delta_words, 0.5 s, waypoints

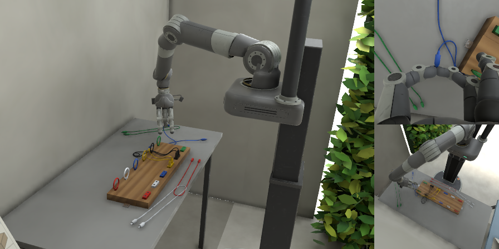R -70 768 1923, 10 99 -9, 5 -10 -99, 0, tips 0 -11 157, 30 95 176, 0 7 160, -30 95 176. Base. Camera 851, 2 37 93, 100 -6 0

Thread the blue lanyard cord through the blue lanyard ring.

R left 115 down 1 near 55 tipnear 6 cw 6 tipright 6t500523482i500500500m500464467r500500500 B500500500
